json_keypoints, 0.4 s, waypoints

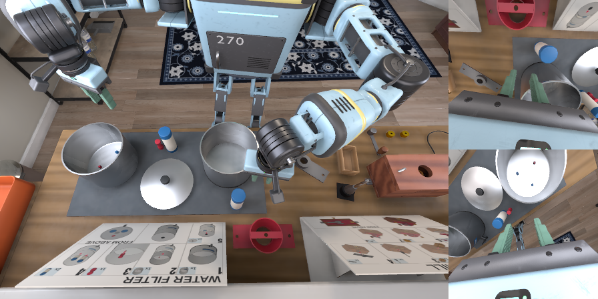R 418 -375 292, 0 0 -100, -27 -96 0, 45. L 554 95 200, 0 1 -100, -5 -100 -1, 29. Base. Camera 754 14 750, -45 -6 -89, -13 99 0
{"right": {"points": [418.0, -374.7, 412.1, 427.0, -344.2, 292.0, 409.5, -406.5, 292.3]}, "left": {"points": [554.1, 94.0, 319.9, 552.5, 70.2, 199.8, 555.2, 119.3, 200.1]}, "base": [0.0, 0.0, 0.000]}

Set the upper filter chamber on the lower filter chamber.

{"right": {"points": [418.1, -374.9, 412.4, 427.1, -344.3, 292.3, 409.6, -406.5, 292.5]}, "left": {"points": [590.0, 46.3, 291.0, 587.8, 7.8, 170.7, 592.0, 86.3, 171.2]}, "base": [0.2, -0.2, 0.000]}
